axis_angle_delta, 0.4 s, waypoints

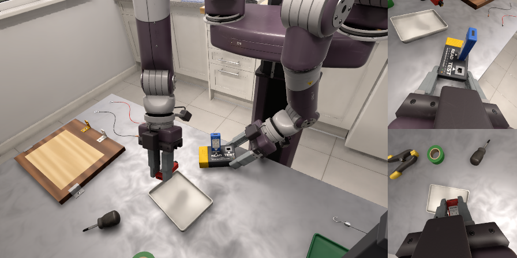R 531 -126 98, 42 14 -89, 9 -99 -11, 27. L 334 -22 18, 43 -64 -64, -83 -56 0, 64. Camera 740 154 541, -58 -45 -68, -53 84 -10

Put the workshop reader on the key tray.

right position: 0.0 0.0 0.0; gripper: 0.0
left position: 0.0 0.0 -0.1; gripper: 7.9
